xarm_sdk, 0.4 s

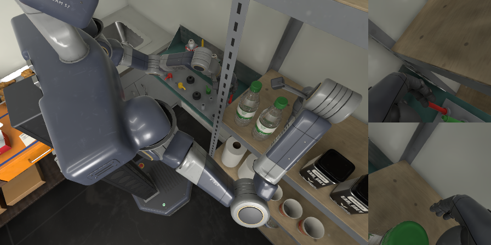R 493 -357 1230, 0 0 -100, 94 34 0, 96, tips 15 -12 123, 21 106 124, 4 106 125, -13 107 122, -28 104 102. L 479 -77 1064, 0 0 -100, -93 38 1, 39, tips 15 -20 125, 24 -74 126, 7 -74 125, -10 -40 66, -21 -39 59. Base. Camera 59 -432 1744, 23 43 -87, 82 -57 -7
right.set_servo_cartesian([493.0, -357.2, 1229.9, -179.8, -0.1, 109.7])
right.set_gripper_position(850)
right.move_thumb(14.9, -12.0, 123.1)
right.move_index(21.1, 105.6, 124.2)
right.move_middle(3.9, 106.3, 125.3)
right.move_ring(-12.6, 106.7, 121.6)
right.move_little(-28.1, 104.4, 102.2)
left.set_servo_cartesian([479.1, -77.1, 1064.4, 179.7, 0.2, -112.2])
left.set_gripper_position(343)
left.move_thumb(14.8, -19.8, 124.7)
left.move_index(23.6, -73.7, 125.9)
left.move_middle(6.5, -73.6, 125.5)
left.move_ring(-9.6, -40.4, 65.9)
left.move_little(-21.2, -39.1, 59.5)
base.move(0.0, 0.0, 0.0)

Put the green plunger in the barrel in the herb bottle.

right.set_servo_cartesian([493.1, -356.3, 1230.0, -179.7, 0.0, 109.6])
left.set_servo_cartesian([478.8, -80.0, 1058.2, 179.9, 0.0, -112.3])
left.move_thumb(14.6, -20.0, 124.7)
left.move_middle(6.5, -73.5, 125.5)
left.move_little(-20.8, -39.2, 58.8)
base.move(0.1, -0.1, 0.0)
